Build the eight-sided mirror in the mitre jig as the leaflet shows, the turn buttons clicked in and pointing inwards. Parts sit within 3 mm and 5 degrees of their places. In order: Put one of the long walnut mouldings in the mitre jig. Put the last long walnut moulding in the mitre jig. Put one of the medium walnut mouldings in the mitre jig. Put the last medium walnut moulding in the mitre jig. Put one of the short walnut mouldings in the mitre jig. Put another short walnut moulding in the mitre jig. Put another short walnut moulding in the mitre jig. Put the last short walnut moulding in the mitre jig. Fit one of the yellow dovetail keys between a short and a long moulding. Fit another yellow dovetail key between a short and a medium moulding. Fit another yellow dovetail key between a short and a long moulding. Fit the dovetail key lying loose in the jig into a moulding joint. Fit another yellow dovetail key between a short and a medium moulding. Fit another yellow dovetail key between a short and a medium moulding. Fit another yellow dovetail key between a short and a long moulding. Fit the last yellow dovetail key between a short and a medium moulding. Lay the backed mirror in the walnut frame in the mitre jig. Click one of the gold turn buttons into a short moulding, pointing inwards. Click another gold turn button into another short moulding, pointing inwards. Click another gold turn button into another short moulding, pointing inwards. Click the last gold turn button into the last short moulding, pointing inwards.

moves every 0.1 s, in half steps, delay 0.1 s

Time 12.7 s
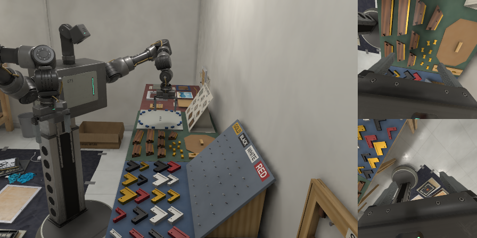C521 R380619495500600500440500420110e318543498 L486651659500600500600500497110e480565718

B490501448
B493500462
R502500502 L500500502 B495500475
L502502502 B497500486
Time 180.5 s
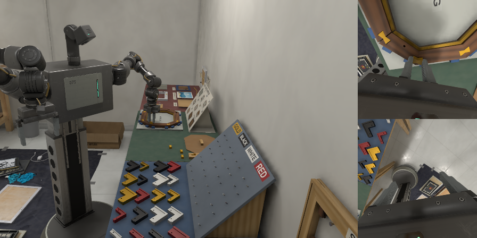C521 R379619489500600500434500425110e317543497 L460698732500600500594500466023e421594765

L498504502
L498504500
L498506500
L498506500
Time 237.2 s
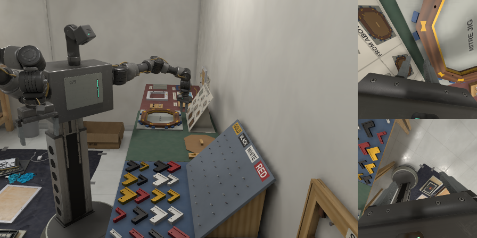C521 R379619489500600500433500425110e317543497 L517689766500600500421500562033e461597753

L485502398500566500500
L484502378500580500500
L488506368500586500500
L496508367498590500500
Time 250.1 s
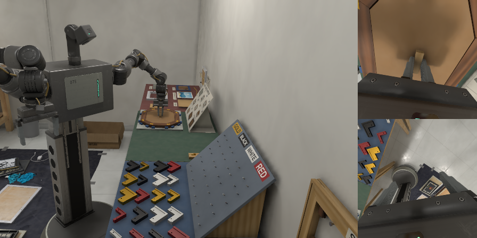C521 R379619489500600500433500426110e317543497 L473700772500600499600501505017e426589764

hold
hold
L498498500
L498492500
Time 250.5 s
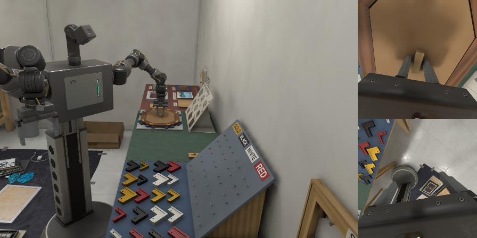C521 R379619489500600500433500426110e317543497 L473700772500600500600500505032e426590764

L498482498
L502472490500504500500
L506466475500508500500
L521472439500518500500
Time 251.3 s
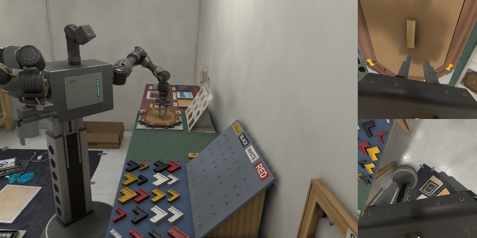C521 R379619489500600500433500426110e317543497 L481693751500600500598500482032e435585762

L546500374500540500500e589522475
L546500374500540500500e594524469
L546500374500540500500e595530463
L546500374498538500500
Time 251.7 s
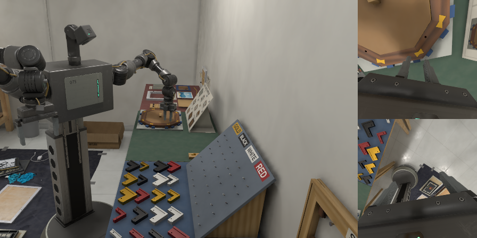C521 R379619489500600500433500425110e317543497 L491693725500600501589500454032e455590756

L544500372500538502500
L544498374500538500500
L546500374500540500500
L545500378500540500500
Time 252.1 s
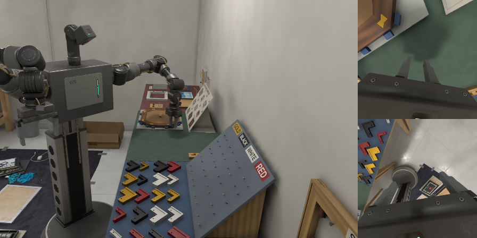C521 R379619489500600500433500426110e317543497 L501693697500600500572500431032e476598742

L545500380500538500500
L545500378498540500500
L545500378498540500500e575524393
L544500374500540500500e570512384
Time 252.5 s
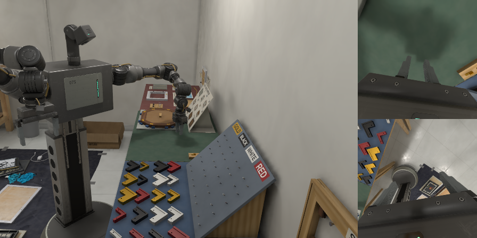C521 R379619489500600500433500425110e317543497 L512693672499600500549500413032e493605722

L544498372500538498500e566492373
L544500374500538498500e557478370
L545500380500538498500e542472373
L538508395500534498500e530482381
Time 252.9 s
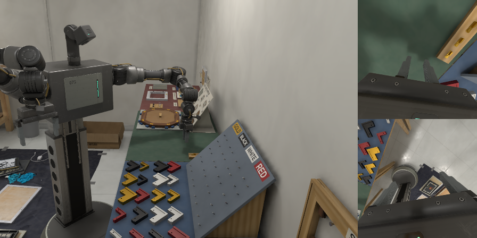C521 R379620489500600500433500426110e317543497 L522693645500600501522501403032e505602695

L531518414498528500500
L519526446498518500500
L508526477
L501518496
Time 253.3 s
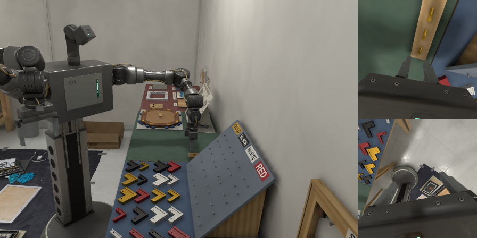C521 R379619489500600500433500426110e317543497 L528697629500600500505500400032e508603681

hold
hold
hold
hold
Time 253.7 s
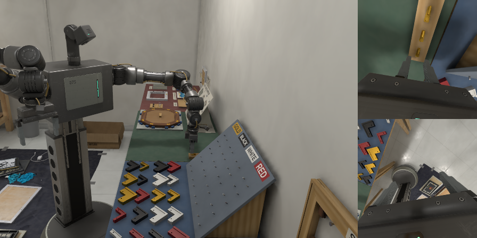C521 R379619489500600500433500426110e317543497 L528699629500600500505500400032e508604681

hold
hold
L497500504500502500500
hold
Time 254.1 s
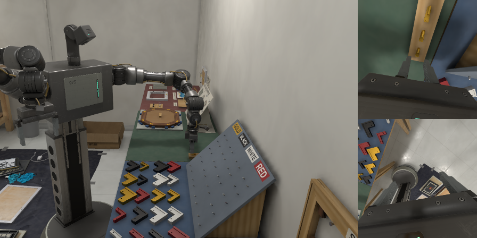C521 R379619489500600500433500426110e317543497 L528699629500600500505500400032e508604681

hold
hold
L508508501500500500481
L516516503
L514522502
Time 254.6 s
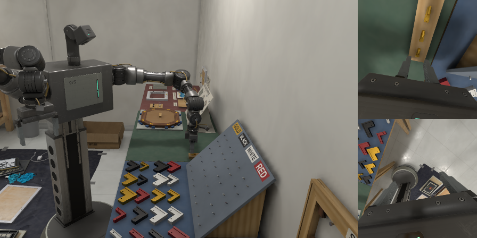C521 R378619489500600500433500426110e317543497 L529700629500600500504500400032e508605680

L508522501
L504514501
L500504500500502498500
L498500502
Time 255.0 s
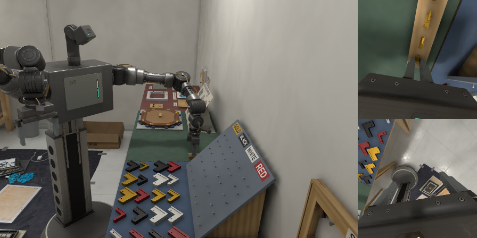C521 R379619489500600500433500426110e317543497 L531704629500600500504500400013e508606679

hold
hold
hold
L498500500500500500486
hold
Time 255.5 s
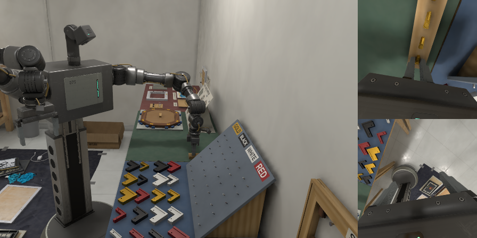C521 R379619489500600500433500426110e317543497 L531704629500600500503500400013e508606679

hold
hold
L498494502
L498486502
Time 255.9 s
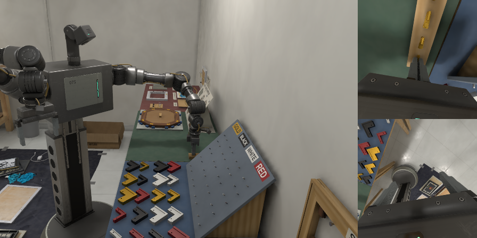C521 R379619489500600500433500426110e317543497 L531704629500600500503500400002e508606679

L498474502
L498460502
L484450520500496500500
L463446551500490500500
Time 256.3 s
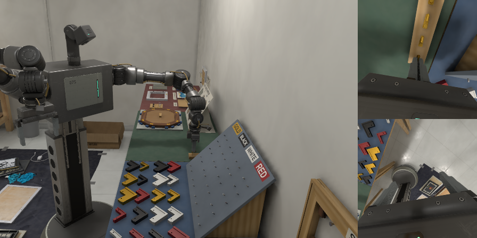C521 R379619489500600500433500426110e317543497 L530696631500600500504500400003e508602682

L444456582500484500500
L432476602500480502500
L424492613500476502500e464496616
L422498615500476502500e456498614
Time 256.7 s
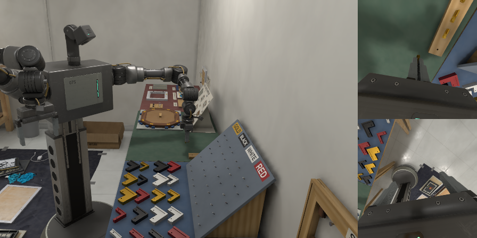C521 R379619489500600500433500425110e317543497 L515690653500600500520500402002e502600705

L422500613500478502500e446502613
L422500613502478500500e437504611
L422500613502478500500e425506607
L420500614500476500500e413506607
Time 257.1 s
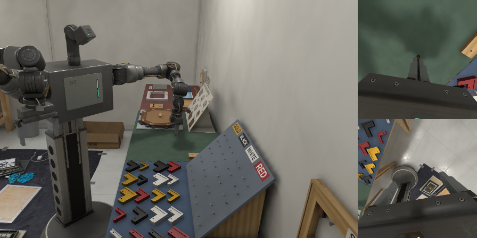C521 R379619489500600500433500426110e317543497 L501690674500600500534500406002e488601729

L420502614500476502500
L422502613500478502500
Re504500499 L422502613500478500500e386472586
L422500611500478500500e380448575
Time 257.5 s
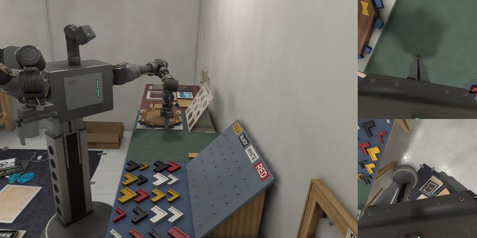C521 R379619489500600500433500425110e317543497 L484690698500600499550500413002e464599751

L422496615502478500500
L424498613502478500500
L424500611500478500500e357472543
L422502613500476500500e351478532
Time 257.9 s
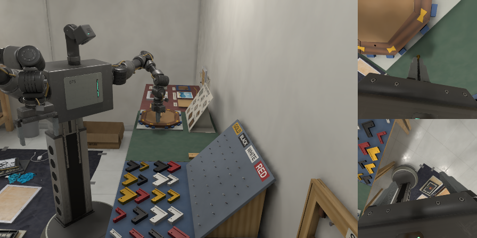C521 R379619489500600500433500426110e317543497 L468690721500600500563501422002e435589762

L425506607500478500500e361486519
L436514593500482500500e389496508
L452522567500486500500
L474528536
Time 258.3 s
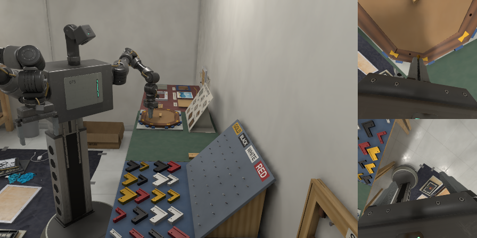C521 R378619489500600500433500425110e317543497 L455693741500600500573500432002e411588765

L490522512
L498512502
hold
hold
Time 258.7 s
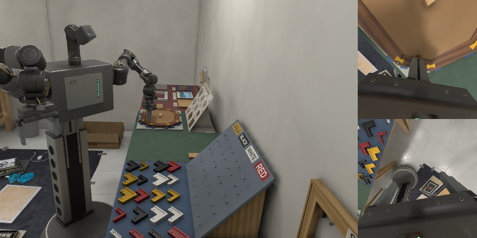C521 R379619490500600500433500426110e317543497 L454696743499600500574500432002e410590765

hold
hold
L498498498
L498498498
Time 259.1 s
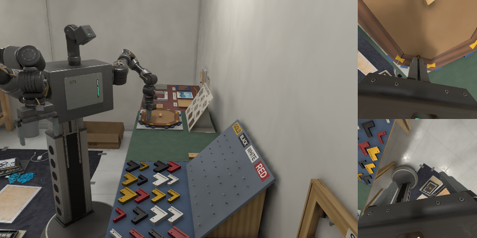C521 R379619489500600500433500426110e317543497 L454696742500600500574500432002e410590765

L498500498
hold
hold
hold
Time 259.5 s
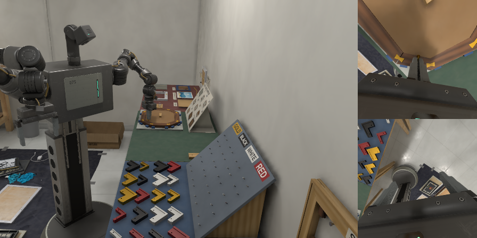C521 R379619489500600500433500426110e317543497 L454696742499600500574500432002e410590765

L497502504
L497504504
L497504504
L498506502
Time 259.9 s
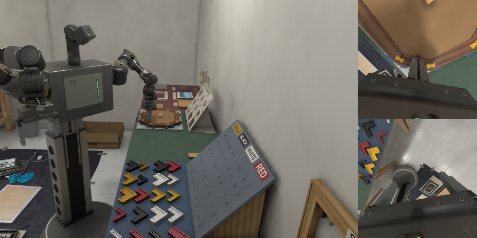C521 R379619489500600500433500425110e317543497 L454697743499600500574500432002e410590765

L498506500
L498506500
L498506498
L498506498
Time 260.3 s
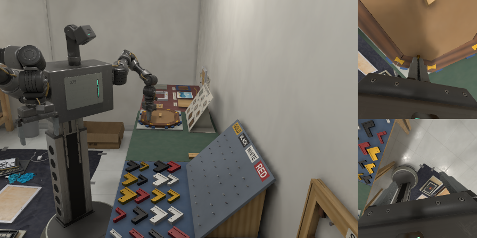C521 R379619489500600500433500425110e317543497 L454698743499600500574500432002e410591765

L498506498
L496506499
L496504499
L498498500
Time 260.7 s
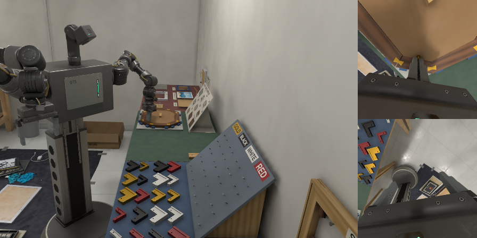C521 R379619489500600500433500426110e317543497 L454699743500600500574500432002e410592765

hold
L498500500
hold
hold
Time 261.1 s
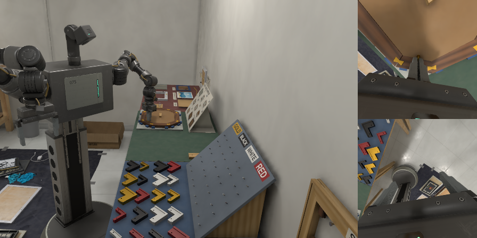C521 R379619489500600500433500426110e317543497 L454699743499600500574500432002e410592765

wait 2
L498508500
L498514500
L496520499
L496524499
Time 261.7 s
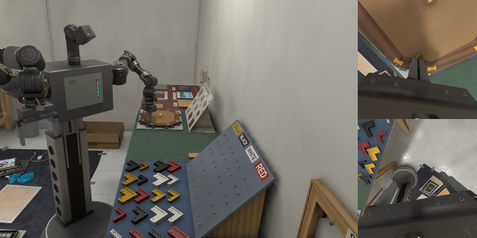C521 R378619489500600500433500426110e317543497 L454699743500600501574500432003e411593765

L498524500
L498524500
hold
hold
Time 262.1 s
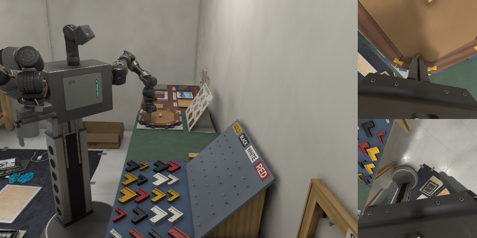C521 R378620489500600500433500425110e317543497 L454700743500600501574500432002e411593765

L498512500
L498504500
L498500500
hold
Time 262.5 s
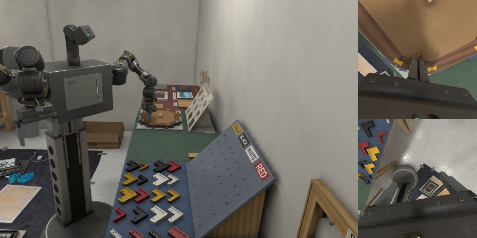C521 R379619489500600500433500425110e317543497 L454700743500600500574500432002e411592765

hold
hold
L498502500500498500519
hold
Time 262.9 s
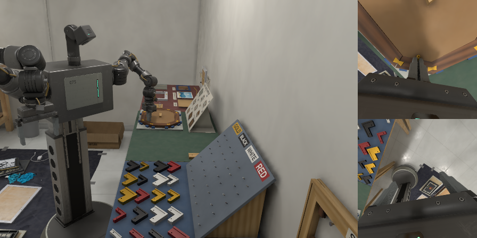C521 R379619489500600500433500426110e317543497 L454700743500600500574500432002e411592765

L498502500500500500500
hold
hold
hold
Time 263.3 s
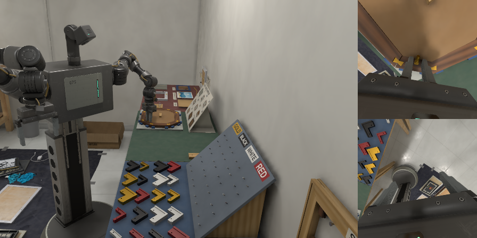C521 R379619489500600500433500426110e317543497 L454700742499600500574501432021e411593765

L498498502
L498492502
L498484498
L509474483500502500500
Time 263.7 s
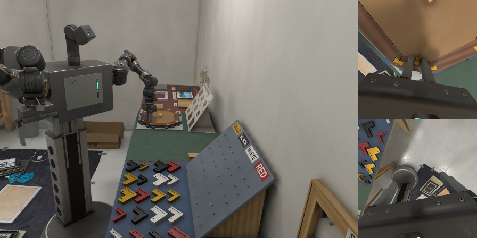C521 R379619489500600500433500425110e317543497 L454698743500600500574500433021e411591765

L522468463500508500500
L546474435500514500500e573496498
L566484410500518500500e611512492
L575494395500520500500e635522482
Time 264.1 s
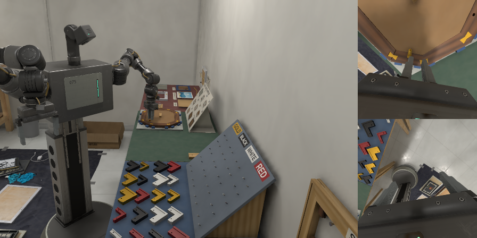C521 R378619490500600500433500425110e317543497 L461693733500600500569500428021e425590764

L577498391500520500500e643524469
L578500389500520498500e645526456
L575500393500520500500e637528444
L577500391500522500500e631530433
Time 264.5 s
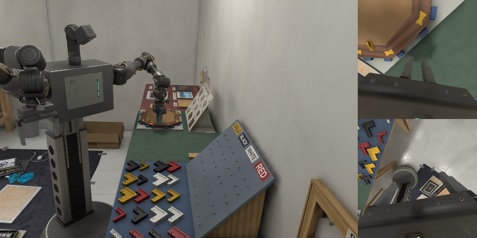C521 R379619489500600500433500426110e317543497 L478693711500600500557500418021e456595756

L579500394500522500500
L579500396500522498500
L576500397500522500500
L577500395498522500500
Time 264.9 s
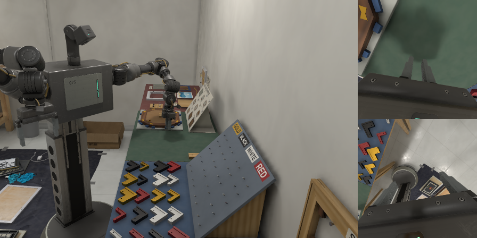C521 R379619489500600500433500426110e317543497 L495693688500600501544501410021e480601738

L577500393498520500500
L577498391500520498500
L577498393500522498500e569510390
L577500395500522498500e559504388
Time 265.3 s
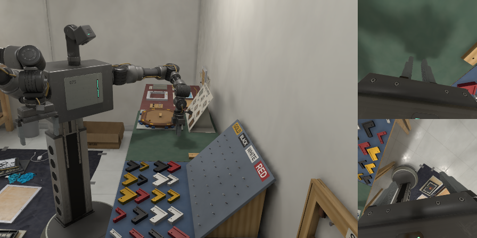C521 R379619489500600500433500425110e317543497 L512693666500600500529500404021e496604717

L579500394498520498500e555492381
L577500395500520498500e545492378
L576500399500520498500e535496378
L566510408500518500500e524494382
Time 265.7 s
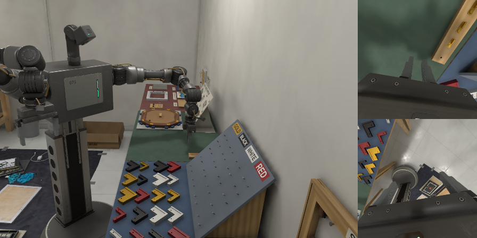C521 R379619489500600500433500426110e317543498 L529693644500600500514500401021e506603692

L553520426498516500500e517496397
L534526457498510498500
L515526482
L502520498500500498500
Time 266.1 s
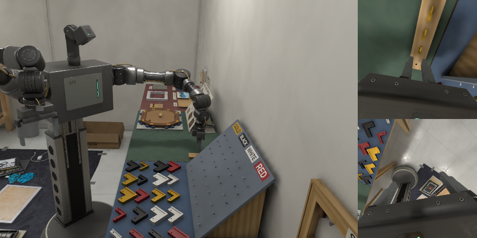C521 R379619489500600500433500426110e317543497 L539697630499600500505500400021e508604677

hold
hold
hold
hold
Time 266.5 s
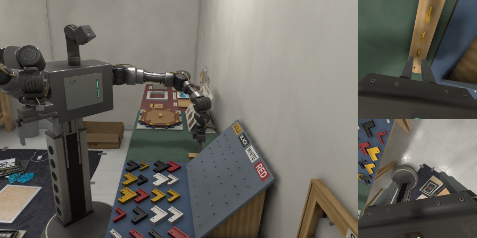C521 R379619489500600500433500426110e317543497 L539699630500600500505500400021e508604676

hold
L497500504
L497500506
hold
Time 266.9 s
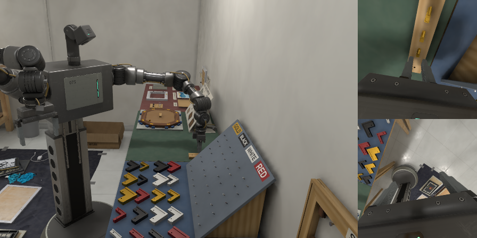C521 R379619489500600500433500426110e317543497 L539699630500600500505500400021e508604677

hold
hold
L508508499500502500492
L516518499
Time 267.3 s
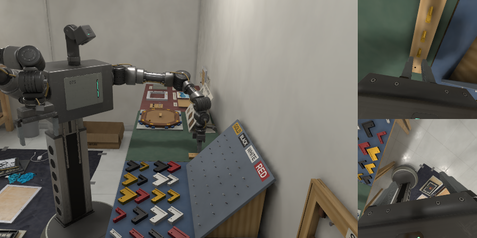C521 R379619489500600500433500426110e317543497 L540699630500600500505500400021e508605676

L514524500
L508522501
L502512500
hold
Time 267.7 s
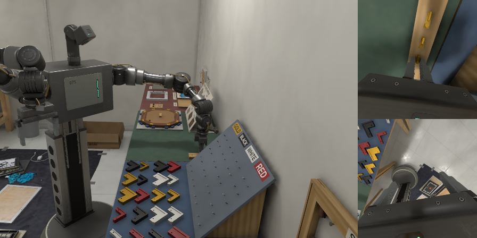C521 R379619489500600500433500426110e317543497 L542704630500600500504500400013e508607674

hold
hold
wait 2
L498500502500500500486
hold
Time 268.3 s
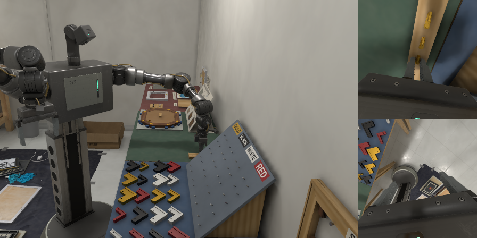C521 R379619489500600500433500426110e317543497 L542704630500600500504500400013e508607674

hold
hold
hold
hold
L498496502
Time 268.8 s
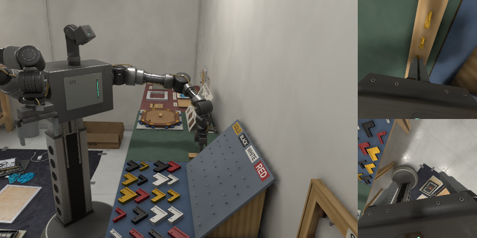C521 R379619489500600500433500426110e317543497 L542704630500600500504500400002e508607674

L498490500
L498478502
L498464502
L493452515500492500500
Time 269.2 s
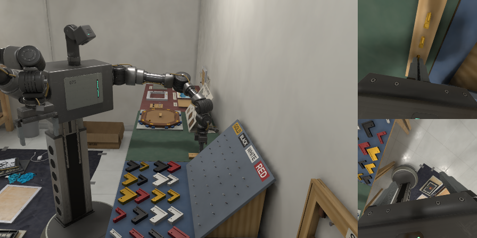C521 R379619489500600500433500426110e317543497 L542700630500600500504500400002e508605675

L481446539500476500500
L472452572500458500500e494466582
L459470601500444500500e482474606
L452488614500436500500e470490615
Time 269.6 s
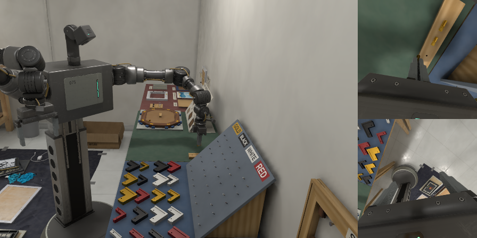C521 R379619489500600500433500425110e317543497 L537691644501600500531500405002e506599692

L449496619500432502500
L452498618500430502500
L452500618500430500500
L452500616500430500500
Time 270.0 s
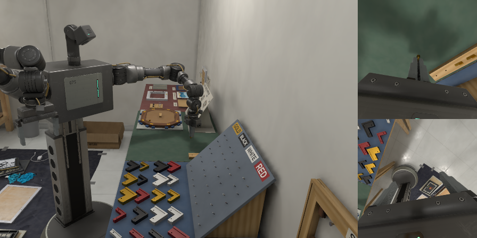C521 R379619489500600500433500425110e317543497 L527690668501600500573499432002e497600717

L450500617500430500500
L449500619500430500500
L452500618500432502500
L452500618500432502500
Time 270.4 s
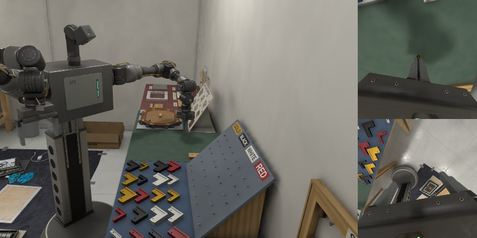C521 R379619489500600500433500426110e317543497 L516690693500600500597500477002e481601738

L452500618500430500500
L450500617502430500500e414486567
L450500617502432500500e418470555
L451498620502432500500
